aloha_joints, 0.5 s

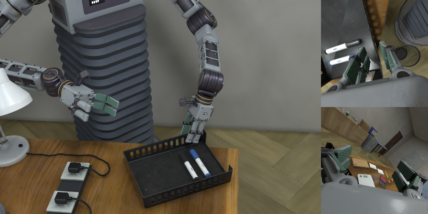R joints -21 57 -4 127 -29 -18 -127, 575 -298 325, 96 25 -9, 27 -87 42, 112. L joints 38 22 -53 76 61 -76 110, 577 40 56, -5 -37 -93, -96 27 -6, 38. Torso joints 445. Camera 1476 -696 1028, -67 45 -58, 58 81 -4
[0.662, 0.378, -0.927, 1.324, 1.062, -1.322, 1.923, 0.34, -0.370, 0.987, -0.068, 2.223, -0.499, -0.316, -2.218, 1.00, 0.445]

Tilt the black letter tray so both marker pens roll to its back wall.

[0.644, 0.364, -0.916, 1.293, 1.080, -1.290, 1.888, 0.34, -0.370, 0.986, -0.068, 2.224, -0.500, -0.316, -2.218, 1.00, 0.445]
